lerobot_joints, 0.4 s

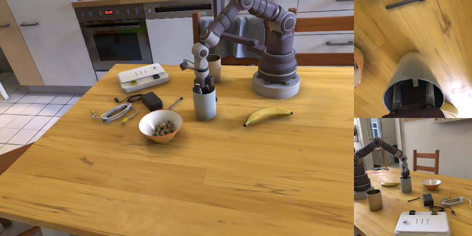R joints 9 52 6 82 6 46 -124, 314 -33 49, 0 0 -100, -91 -41 0, 39. Camera 754 603 553, -37 -72 -58, -84 53 -11
{"j1.pos": 8.9, "j2.pos": 51.7, "j3.pos": 5.5, "j4.pos": 82.0, "j5.pos": 6.0, "j6.pos": 46.2, "j7.pos": -123.8, "grip.pos": 42}

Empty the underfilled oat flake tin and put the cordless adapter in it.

{"j1.pos": 8.4, "j2.pos": 42.8, "j3.pos": 5.0, "j4.pos": 81.5, "j5.pos": 6.0, "j6.pos": 55.4, "j7.pos": -124.0, "grip.pos": 38}
